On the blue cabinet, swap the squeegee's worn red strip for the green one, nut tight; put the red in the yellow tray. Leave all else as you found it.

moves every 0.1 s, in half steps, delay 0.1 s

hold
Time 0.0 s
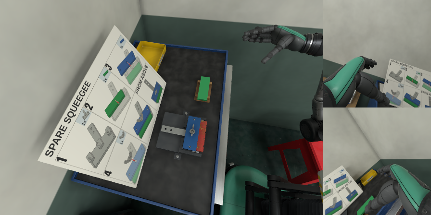C561 R573608362408528474469487594096t515488623i521606624m504606625r487607622l472604602e644671310 L502591225458536583587542526096t515512623i521394624m504394625r487393622l472396602e568664172

R489496493502496500500 L497496492500498500500
R474492482508492499500 L497494488
R472492483508492499500 L497496490
hold
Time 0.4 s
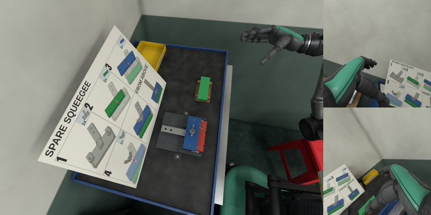C561 R570607360409529472466484593096t515488623i521606624m504606625r487607622l472604602e644670311 L502590223457536583587542527096t515512623i521394624m504394625r487393622l472396602e568664171

hold
R502500500500498500500
hold
hold
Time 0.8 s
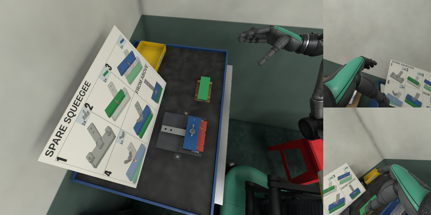C561 R569607360409529470464483592096t515488623i521606624m504606625r487607622l472604602e644670312 L502590223457536583587542527096t515512623i521394624m504394625r487393622l472396602e568664171

R496498498
R485494489504496500500 L495498492500498500500
R468490477510490497500 L492498483500494500500
R450488465516484496500 L487500471500492500500
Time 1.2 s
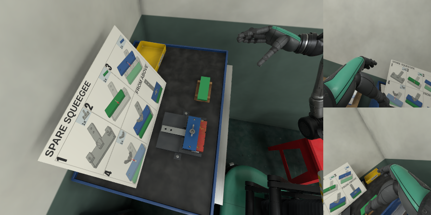C561 R566606357410531468461481590096t515488623i521606624m504606625r487607622l472604602e643669314 L501590222456536582586542528096t515512623i521394624m504394625r487393622l472396602e568664171

R435484454520478496500 L482500464500490500500
R420480440526472495500 L480500456500488500500
R410478424533468493500 L479500450500486500500
R407478413539468490500 L479500450500484500500
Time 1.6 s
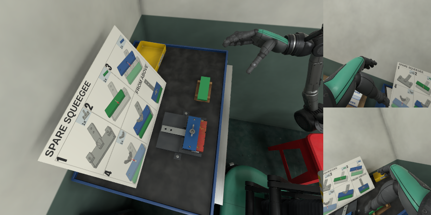C561 R552603348418539460447470579096t515488623i521606624m504606625r487607622l472604602e641667321 L497590214450536579584542534096t515512623i521394624m504394625r487393622l472396602e568664169

R410482404545468490500 L481500450500486500500
R413488396551466487500 L485500453500488500500
R419496391557466486500 L490500459500488500500
R427508395565470486500e445404580 L491500465500490500500
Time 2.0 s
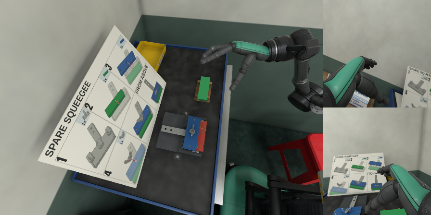C561 R532601325435564460425452546096t515488623i521606624m504606625r487607622l472604602e632650343 L493590203442536573580542543096t515512623i521394624m504394625r487393622l472396602e569664166

R436520400569472483500e436400567 L493500471500492500500
R446534417573476483500e432408547 L494498477500494500500
R456544438570480481500e426432523 L496498482500494500500
R468548463550486473500e426460501
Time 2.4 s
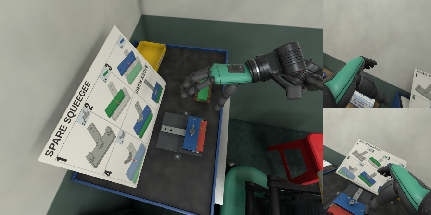C561 R521607310449584485414450510096t515488623i521606624m504606625r487607622l472604602e622635353 L491590198439536570578542546096t515512623i521394624m504394625r487393622l472396602e569664166

R480544482522490462500 L500500498
R489536493504494461500 L500498500
R496528498499496468500
R500514500498498480500
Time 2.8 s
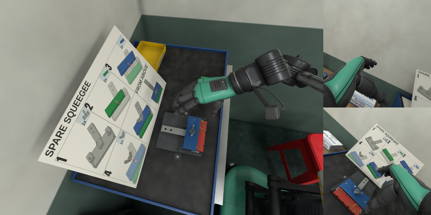C561 R518616306473596495404472498096t515488623i521606624m504606625r487607622l472604602e608629352 L491590198438536570578542547096t515512623i521394624m504394625r487393622l472396602e569664165

R500504500
hold
hold
hold
Rt514509502i501506498m500502500
